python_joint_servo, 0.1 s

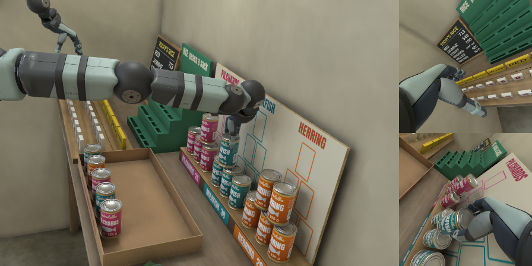R joints 99 48 19 22 -32 -70 -57, 579 -517 211, -1 -1 -100, 75 66 -1, 47, tips 13 9 105, 18 68 105, 3 68 106, -10 63 102. L joints 144 29 42 110 48 -2 -15, 539 176 307, 0 0 -100, -100 0 0, 81, tips 13 10 103, 18 -89 104, 3 -89 105, -11 -90 102. Torso joints 778. Base. Camera -260 -990 669, 75 52 -42, 61 -79 11
right.servo_j([1.736, 0.840, 0.332, 0.390, -0.552, -1.214, -0.991])
right.gripper.move(0.047)
right.move_thumb(0.013, 0.009, 0.105)
right.move_index(0.018, 0.068, 0.105)
right.move_middle(0.003, 0.068, 0.106)
right.move_ring(-0.010, 0.063, 0.102)
left.servo_j([2.517, 0.508, 0.726, 1.920, 0.836, -0.030, -0.261])
left.gripper.move(0.081)
left.move_thumb(0.013, 0.010, 0.103)
left.move_index(0.018, -0.089, 0.104)
left.move_middle(0.003, -0.089, 0.105)
left.move_ring(-0.011, -0.090, 0.102)
torso.move(0.778)
base.move(0.000, 0.000, 0.000)

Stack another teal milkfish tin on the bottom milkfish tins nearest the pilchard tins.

right.servo_j([1.741, 0.840, 0.328, 0.391, -0.554, -1.217, -0.987])
right.gripper.move(0.048)
right.move_index(0.017, 0.069, 0.105)
right.move_middle(0.003, 0.069, 0.105)
right.move_ring(-0.010, 0.064, 0.102)
left.servo_j([2.517, 0.509, 0.726, 1.921, 0.836, -0.030, -0.261])
